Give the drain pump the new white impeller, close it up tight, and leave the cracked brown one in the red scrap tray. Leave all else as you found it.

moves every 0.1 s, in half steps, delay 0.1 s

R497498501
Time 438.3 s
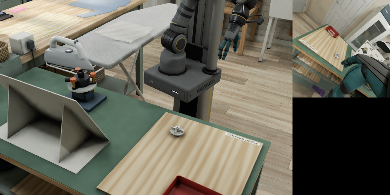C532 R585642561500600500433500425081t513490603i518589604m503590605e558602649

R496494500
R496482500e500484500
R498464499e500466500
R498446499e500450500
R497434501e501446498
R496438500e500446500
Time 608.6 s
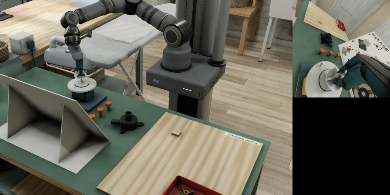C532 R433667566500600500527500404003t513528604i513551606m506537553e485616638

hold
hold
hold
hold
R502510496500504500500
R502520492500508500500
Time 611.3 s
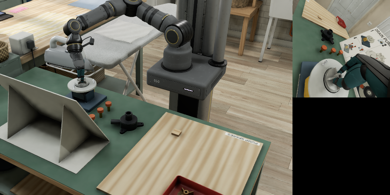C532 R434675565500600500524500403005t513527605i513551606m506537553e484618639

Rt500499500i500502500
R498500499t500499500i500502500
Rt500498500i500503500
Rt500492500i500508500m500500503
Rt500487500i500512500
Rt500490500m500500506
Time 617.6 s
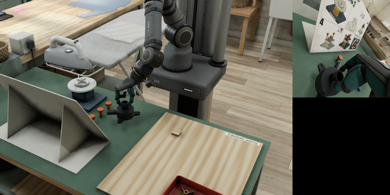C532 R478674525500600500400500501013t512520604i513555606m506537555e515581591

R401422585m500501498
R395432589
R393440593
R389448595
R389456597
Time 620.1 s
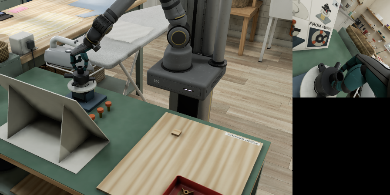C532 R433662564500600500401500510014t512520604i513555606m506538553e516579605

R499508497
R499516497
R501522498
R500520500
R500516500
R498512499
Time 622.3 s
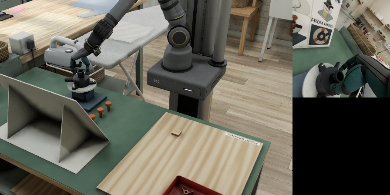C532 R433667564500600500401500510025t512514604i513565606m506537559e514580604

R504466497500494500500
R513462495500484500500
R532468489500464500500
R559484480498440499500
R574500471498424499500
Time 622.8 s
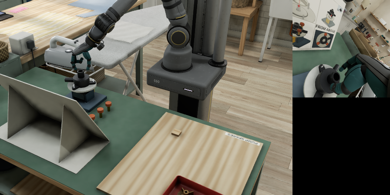C532 R436661563500600500400500498024t512514605i513565606m506536562e519578605

R570510470500424500500
R559518471500428500500
R552522472500432500500
R550530466498428499500
R550538462498422499500
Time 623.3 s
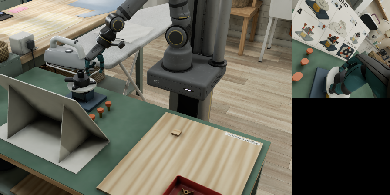C532 R451664557500600500415501447024t512514605i513565606m506536562e530575604

R550548456498414499500e440510531
R548560452498404499500
R543568452497396501500
R533572458497392501500
R524570469498402499500
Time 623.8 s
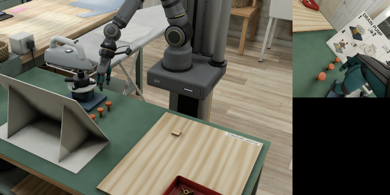C532 R462677547500600500474500403024t512514605i513565606m506536562e511581613

R513560482500422500500
R506546492500446500500
hold
R500510500
hold
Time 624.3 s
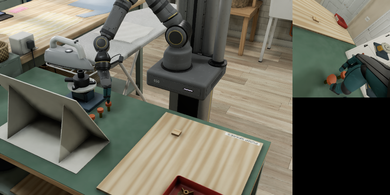C532 R463686545500600500513500401024t512514605i513565606m506536562e497589616

hold
R501510498
R501520498
R501528498
R500530500
R500524500
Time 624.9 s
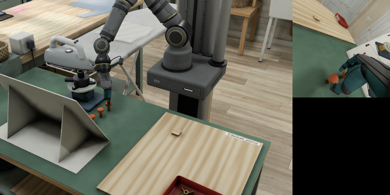C532 R463688545500600500513500401024t512514605i513565606m506536562e495591616

R500518500
R498510499
hold
hold
hold
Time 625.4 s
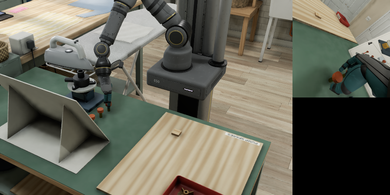C532 R463692545500600500513500401024t512514605i513565606m506536562e493593616

Rt500503500i500496500
Rt500505500i500494500
Ri500494500
Rt500505500i500493500
Rt500504500i500493500
Rt500504500i500493500
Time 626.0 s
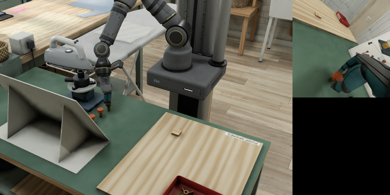C532 R463692545500600500512500401014t512520605i513556606m506536562e493593616

Rt500502500i500497500
Rt501504499i501495498
Rt501508498i502491497m500500498
Rt501512497i502488496m500500497
R500496500500498500500
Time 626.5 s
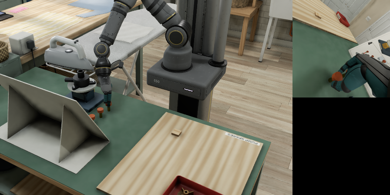C532 R463692545500600500512500401012t513521604i513554605m506536561e493593616

R498480499500496500500m500500497
R493458501500492500500m500500497
R475424506500480500500
R453400510500466500500m500500497
R426390515500454500500
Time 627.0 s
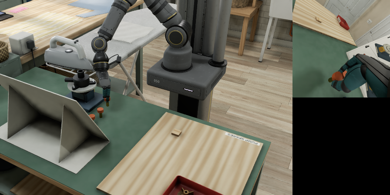C532 R460682545500600500522500403011t513521604i513554605m506537557e496590616

R405396521500448500500
R390410525500444500500m500500498
R382424527500444500500
R387446527502444501500
R397468525502446501500m500501499
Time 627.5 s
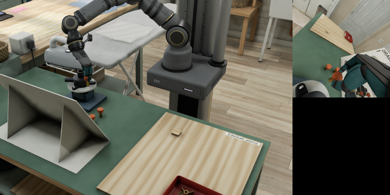C532 R438662551500600499558499419011t513521604i513554605m506537554e485601611

R426496520503454499500
R453514510503464499500
R478518505
R491512500502490501500
hold
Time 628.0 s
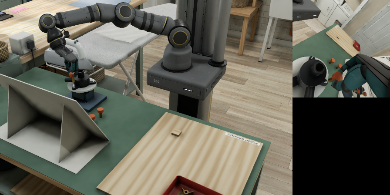C532 R427663553500600500576500435012t513521604i513554605m506538553e477618599

hold
hold
R502504501
R502508501
R502512501
R501510498
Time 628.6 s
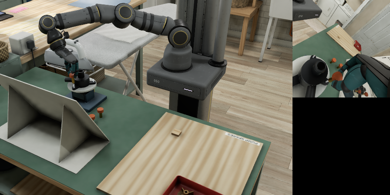C532 R428664554500600500576500435012t513521604i513554605m506538553e477618599

R501508498
R500506500
R500508500
R500508500
hold
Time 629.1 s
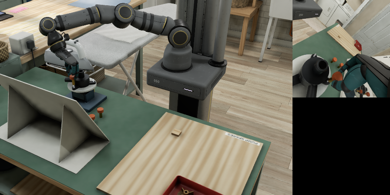C532 R428666553500600500576500435012t513521604i513554605m506538553e477618600

hold
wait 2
R500502500t501514497i502487496m500500499
R500506500i502486496
R500510500t501514496
R498510499500504500500
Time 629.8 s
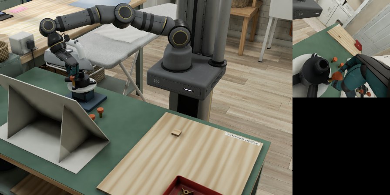C532 R428667553500600500576500435011t513522605i513554606m506538553e477619600

R498506499500522500500
R500502500499546502500
R499500502499582502500
R497500501499610502500
R497500501498628499500
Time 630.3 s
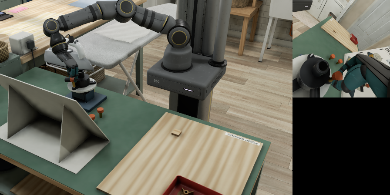C532 R428668553500600500554500416011t513522604i513554606m506537552e481607610

R499500502498634499500
R499500502500636500500
R499502502500636500500
R499502502500632500500
R501504503500626500500
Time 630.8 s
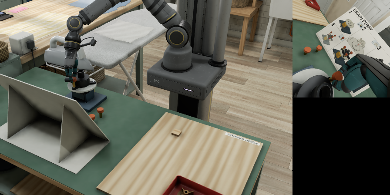C532 R427669553500600500460500408011t513522604i513554606m506537552e499587611

R501502503500616500500
R502500501500604500500
R500500500500596500500e555488413
R500502500502594501500
R500502500502598501500
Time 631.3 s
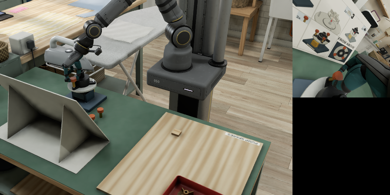C532 R428669554501600499409501459011t512523604i513555606m506537552e511582596

R500500500504606502500
R500500500504618502500
R500500500504628502500e500548409
R500500500504632502500
R500500500504634502500
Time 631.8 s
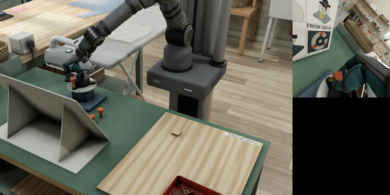C532 R427669554501600499411501545011t513522604i513554606m506537552e515589574

R501500498503636499500
R502500496503628499500
R502500496501608498500
R504500497501580498500
R504500497501546498500
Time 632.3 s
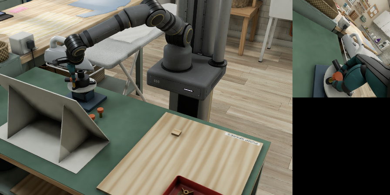C532 R427669554499600500481500598011t511522604i513554606m506537552e503607564

hold
R501500498501506498500
hold
Rt503513497i502485495
hold
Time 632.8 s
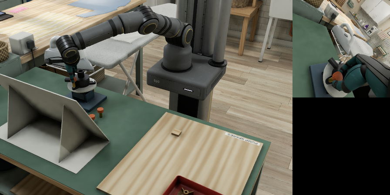C532 R428669554500600500496500600011t512522604i513554606m506537552e500610564

Rt502508498i501490497
R501500498500498500500t500502500i500498500
R499500497500492500500t499499500i500501500
R501500498500472500500t499498500i500501500
R500500500500446500500t499498500i500501500
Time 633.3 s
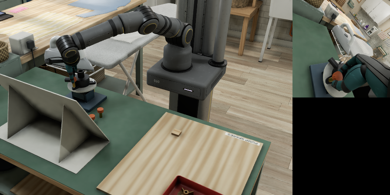C532 R428669554500600500493500600013t512521604i513556606m506537552e501609564

R500500500499412502500t500497500i500502500
R499498502499388502500t500497500i500503500
R500498500500372500500t500499500
R500498500500366500500i500503499m500499503
R500500500500364500500m500499505
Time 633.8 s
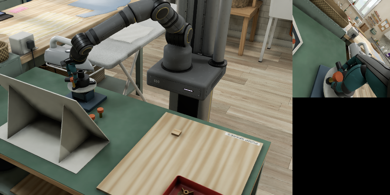C532 R427669554500600500430500571018t512518604i513560606m506537552e514592571

R500500500500368500500t501500500i500501499
R500500500500378500500m499500505
R500500500498388499500m499500505
R499498502497398501500
R496496503497406501500i500499500m500500503
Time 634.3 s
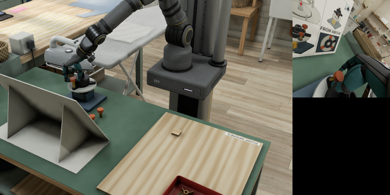C532 R428669553501600501401502487018t513518604i513561605m505536560e514582589

R496496503497412501500
R496498500498408499500
R496498498498396499500
R496496498496384500500
R496492498494374499500
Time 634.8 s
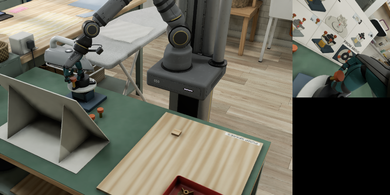C532 R428670553500600503433502426017t513518604i513560605m505536562e502586609

R496492500495368497500
R496494500496366498500
R496498503496364498500
R498500504499366497500
R500502504499374497500
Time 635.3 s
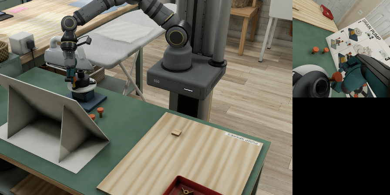C532 R427668553499600500523500403017t513518604i513560605m505536562e483605614

R501502503501396498500
R502502501501424498500
R502500501501456498500
R502500501
hold
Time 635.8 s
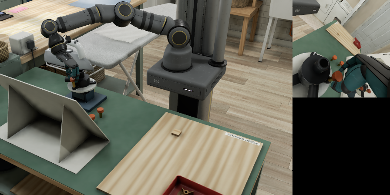C532 R427669553500600499576500435017t513518604i513560605m505536562e476619602

hold
hold
Rt500504500i500497500
R500498500i500496500
Rt500504500
R500498500500502500500t500504500i500496500
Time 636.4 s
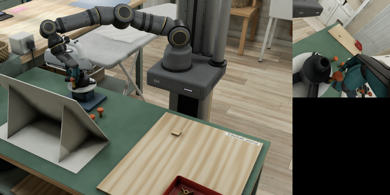C532 R428669553500600500576500435013t513521604i513557605m505536562e476620601

Rt500499500i500496500
R500498500500506500500t500502500i500498500
R500498500501524498500t500507498i500494498m500500499
R500500500500548500500t501513497i501489497m500500497
R500498500500582500500t501513496i501488496
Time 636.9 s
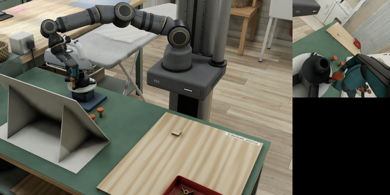C532 R427669553500600500568500427010t512523604i513555605m505536561e477616605

R500498500500608500500t502514496i502487496m500500497
R500498500500626500500m500500497
R500498500500634500500
R500498500500636500500m500500497
R500500500500634500500
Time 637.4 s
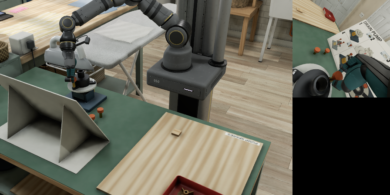C532 R427669553500600500487501401010t512523604i513555605m505536557e491595616

R500500500500630500500
R500502500502624501500m500500498
R500500500501612503500
R500498500501602503500
R500498500499594502500m500501499
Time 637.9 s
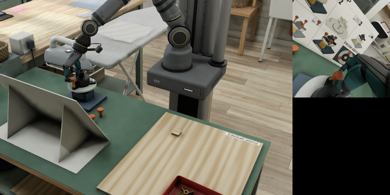C532 R428669554501600500415501447010t512524604i513555605m505536554e508582600

R500498500500594500500e549498408
R500498500502600501500
R498498499504608502500
R498498499504618502500
R498496499504626502500
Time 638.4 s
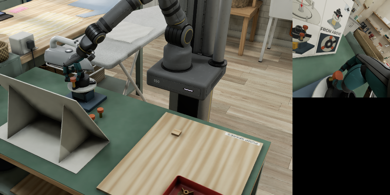C532 R428669554502600499402502518010t512524604i513555605m505537553e516584581

R498498499504632502500
R498498499504634502500
R499498497504634502500
R501498498503628499500
R501498498503608499500
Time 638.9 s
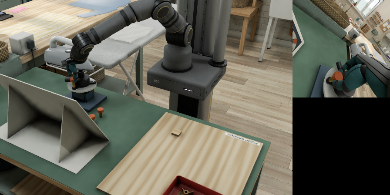C532 R428669554500600499460501592010t511523604i513554605m505537553e508600565

R501498498503580499500t504514497m500501499
R501498498501546498500
R501498498501520498500
hold
hold
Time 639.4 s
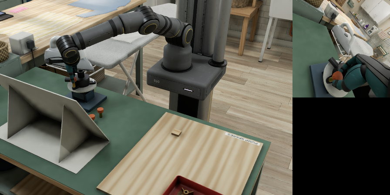C532 R428669554500600500496500600011t512523604i513555605m505538552e500610563

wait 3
R498496499
hold
hold
Rt504512497i501489497
R498498499500494500500t501505499i500495499
R498498499500476500500t500499500i501500500
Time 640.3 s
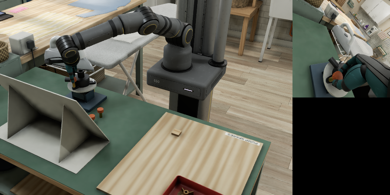C532 R428669554500600500495500600011t512524605i513556605m505538552e500610563

R500498500500452500500i501501500
R499498502500420500500t500498500i500501500
R499498502500392500500t500498500i500501500e568408535
R500498500500374500500t500497500i500502500
R502498501500366500500i500501500
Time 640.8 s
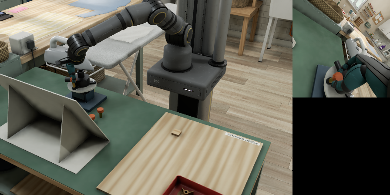C532 R427668554500600500449500586015t512520605i513558606m505538552e508600565

R503500499500364500500t500498500
R502500501498366499500m500500501
R500502500498374499500m500499504
R500500500497384501500i499501500m500500505
R497500501497394501500m500500505
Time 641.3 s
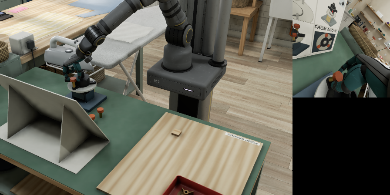C532 R428669553501600501400501498017t512518605i513559605m505538556e515583585

R497498501497402501500i500501500m500500505
R496498503499408502500m500499502
R497496501498406499500m500500502
R498496499498398499500m500500502
R496494498496386498500
